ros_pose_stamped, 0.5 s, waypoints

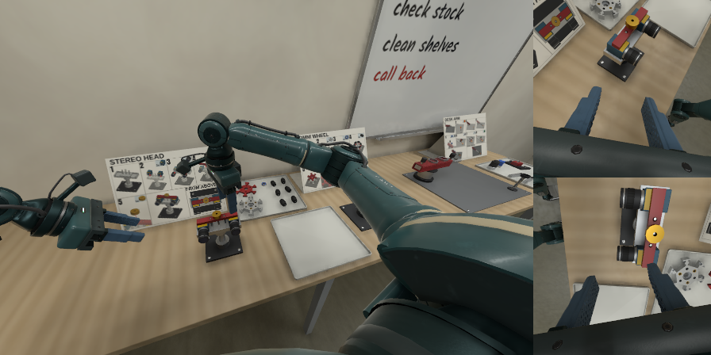R 482 -153 254, 0 0 -100, 100 4 0, 60. L 514 71 249, 9 -66 -75, -99 -13 0, 50. Base. Camera 104 -47 594, 70 -44 -56, -53 -85 0
right_pose: {position: {x: 0.4817, y: -0.1534, z: 0.2545}, orientation: {x: 0.692, y: 0.722, z: 0.001, w: 0.002}}
right_gripper: {position: 0.0602}
left_pose: {position: {x: 0.5145, y: 0.0714, z: 0.2491}, orientation: {x: 0.703, y: -0.616, z: 0.268, w: 0.233}}
left_gripper: {position: 0.0503}
base: {forward: 0.0000, left: 0.0000, turn_left: 0.000}

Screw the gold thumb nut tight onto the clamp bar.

finished: true
